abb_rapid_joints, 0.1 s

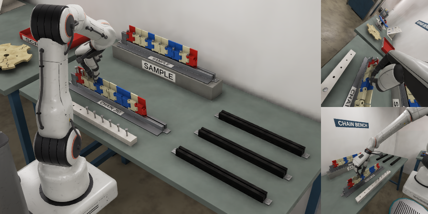R joints -28 10 116 42 38 -108, 506 355 123, 20 1 -98, 11 99 3, 0, tips 21 53 176, 23 80 178, 10 64 89, -14 61 79, -31 60 72. Torso joints 516. Base. Camera -471 -874 1097, 60 53 -60, 65 -76 -2
MoveAbsJ [-28.4,10.0,115.9,42.3,37.9,-108.5], vmax, fine, tool0;
g_MoveTo 0.0;
Set_thumb [21.3,52.9,175.9];
Set_index [22.7,80.5,177.7];
Set_middle [9.7,64.1,89.1];
Set_ring [-14.1,60.6,79.4];
Set_little [-31.1,59.6,72.3];
Set_torso [516.0];
Set_base [0.0,0.0,0.0];

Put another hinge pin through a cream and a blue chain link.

MoveAbsJ [-28.4,10.7,115.6,41.9,38.0,-108.0], vmax, fine, tool0;
Set_thumb [22.1,58.9,174.1];
Set_index [23.5,74.3,175.8];
Set_middle [9.6,64.1,89.0];
Set_ring [-14.3,61.0,78.8];
Set_little [-30.5,59.6,72.4];
Set_base [-0.1,0.0,0.0];
